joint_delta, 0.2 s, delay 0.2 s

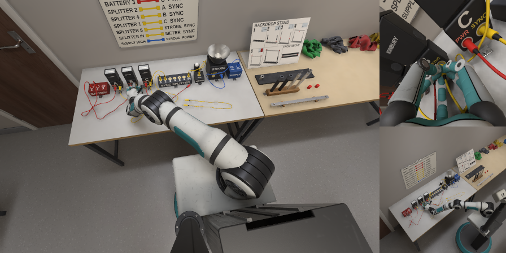R joints -41 86 56 -125 46 -21, 776 429 811, 95 5 -31, -31 17 -94, 6, tips 0 -9 141, 9 -3 141, 10 8 142, -9 8 142, -9 -3 141. Torso joints 734. Base. Camera 3 179 1659, 44 -8 -90, -17 -99 0

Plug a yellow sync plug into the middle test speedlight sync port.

R509521453511482475511t500518486i472510475m478475472r521475472l529509474 B500500500
